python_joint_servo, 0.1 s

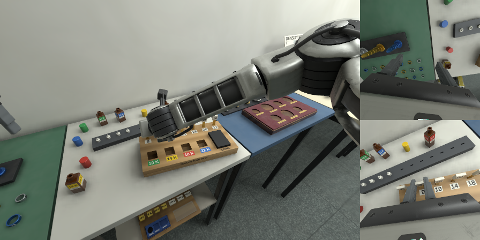R joints 104 5 -118 100 -131 60 102, 510 58 893, 69 17 -70, 24 -97 0, 19. L joints 133 75 -122 95 -79 99 17, 402 438 1003, 0 0 -100, 0 -100 0, 85. Torso joints 355. Base. Camera 125 -3 1240, 78 -3 -63, -4 -100 0
right.servo_j([1.823, 0.093, -2.065, 1.752, -2.294, 1.043, 1.772])
right.gripper.move(0.019)
left.servo_j([2.316, 1.312, -2.129, 1.655, -1.380, 1.721, 0.305])
left.gripper.move(0.085)
torso.move(0.355)
base.move(0.000, 0.000, 0.000)

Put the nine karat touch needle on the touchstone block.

right.servo_j([1.824, 0.087, -2.067, 1.747, -2.289, 1.047, 1.766])
right.gripper.move(0.029)
